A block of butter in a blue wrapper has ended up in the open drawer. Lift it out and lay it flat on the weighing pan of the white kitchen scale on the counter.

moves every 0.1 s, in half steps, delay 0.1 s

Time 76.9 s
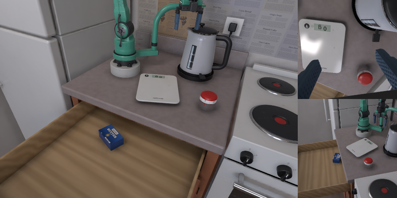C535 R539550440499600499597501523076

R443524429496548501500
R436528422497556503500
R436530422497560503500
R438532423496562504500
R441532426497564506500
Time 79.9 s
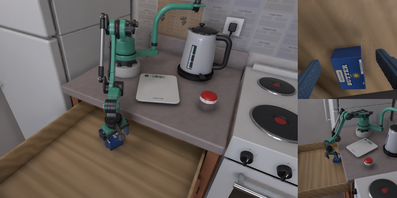C535 R478634370501598521424514437076

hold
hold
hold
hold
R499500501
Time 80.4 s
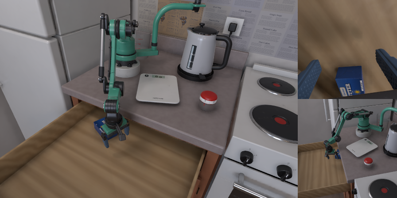C535 R478634370501598521424514437076

R486502509
R472504518497500500500
R458508523
R451510528496500499500
R445512531496500499500
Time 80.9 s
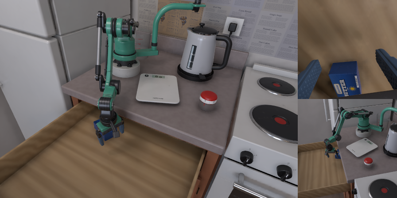C535 R472636374501598519424513437076

R445514531496500499500
R447520529
R451522528
R464522523500500500500
R478522520
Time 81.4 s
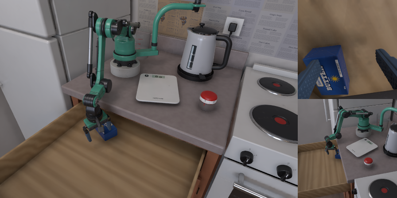C535 R459640382502599517424512436076

R490520513
R496516507
R497508492497502500500
R497502477493504499500
R495500465490506499500
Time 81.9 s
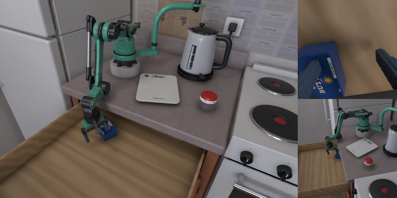C535 R456644383502599515423511437076

R495500459489506500500
R495500456489506500500
R494500458489506500500
R494500458490506502500
R495500459489506503500
